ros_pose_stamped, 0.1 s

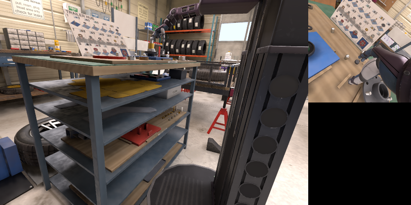R 408 -508 999, 0 16 -99, 100 3 0, 65, tips 13 2 106, 19 81 106, 5 78 105, -9 34 55, -18 33 50. Base. Camera 86 562 891, 28 -91 -30, -95 -31 5
pose: {position: {x: 0.4084, y: -0.5078, z: 0.9991}, orientation: {x: -0.693, y: -0.716, z: -0.056, w: 0.058}}
gripper: {position: 0.0647}
thumb: {thumb_x: 0.0129, thumb_y: 0.0023, thumb_z: 0.1058}
index: {index_x: 0.0193, index_y: 0.0814, index_z: 0.1064}
middle: {middle_x: 0.0055, middle_y: 0.0779, middle_z: 0.1055}
ring: {ring_x: -0.0086, ring_y: 0.0337, ring_z: 0.0554}
little: {little_x: -0.0179, little_y: 0.0329, little_z: 0.0499}
base: {forward: 0.0000, left: 0.0000, turn_left: 0.000}

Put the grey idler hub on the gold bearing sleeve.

pose: {position: {x: 0.4139, y: -0.5646, z: 0.9910}, orientation: {x: -0.755, y: -0.653, z: -0.040, w: 0.032}}
gripper: {position: 0.0694}
thumb: {thumb_x: 0.0129, thumb_y: -0.0011, thumb_z: 0.1047}
index: {index_x: 0.0203, index_y: 0.0811, index_z: 0.1057}
middle: {middle_x: 0.0055, middle_y: 0.0804, middle_z: 0.1054}
ring: {ring_x: -0.0091, ring_y: 0.0338, ring_z: 0.0556}
little: {little_x: -0.0175, little_y: 0.0329, little_z: 0.0498}
base: {forward: -0.0001, left: 0.0000, turn_left: 0.000}
